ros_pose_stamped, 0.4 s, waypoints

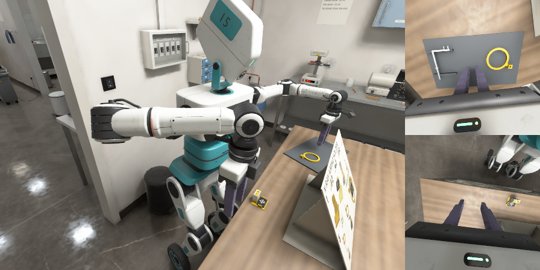R 396 -284 197, -1 0 -100, -22 98 0, 52. L 377 508 71, 0 0 -100, -6 -100 0, 18. Base. Camera 612 -618 640, -63 60 -50, 68 74 3
right_pose: {position: {x: 0.3957, y: -0.2843, z: 0.1975}, orientation: {x: 0.109, y: -0.994, z: 0.002, w: 0.003}}
right_gripper: {position: 0.0518}
left_pose: {position: {x: 0.3769, y: 0.5081, z: 0.0713}, orientation: {x: 0.999, y: -0.032, z: 0.002, w: 0.001}}
left_gripper: {position: 0.0185}
base: {forward: 0.0000, left: 0.0000, turn_left: 0.000}

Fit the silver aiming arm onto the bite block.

right_pose: {position: {x: 0.3958, y: -0.2843, z: 0.1975}, orientation: {x: 0.109, y: -0.994, z: 0.002, w: 0.003}}
left_pose: {position: {x: 0.4150, y: 0.6282, z: 0.0621}, orientation: {x: 0.998, y: -0.064, z: 0.006, w: -0.005}}
